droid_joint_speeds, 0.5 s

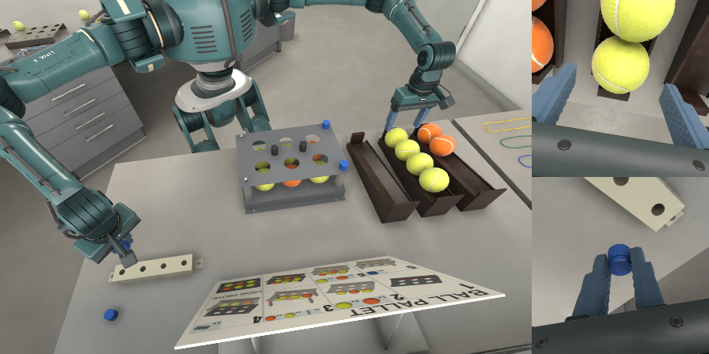R joints 95 72 -113 91 89 -88 -6, 386 -473 84, -26 -13 -96, 43 -90 1, 21. L joints 86 54 -95 81 89 -81 0, 521 349 102, 0 -1 -100, -45 -89 1, 79. Torso joints 401. Base. Camera 791 -307 626, -53 31 -79, 57 82 -6

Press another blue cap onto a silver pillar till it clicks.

[0.13, -0.14, -0.02, 0.69, 0.08, -0.09, 0.72, 0.99, 0.03, 0.00, -0.03, 0.00, 0.02, 0.00, 0.00, 0.28, -0.005, 0.000, 0.000, 0.000]
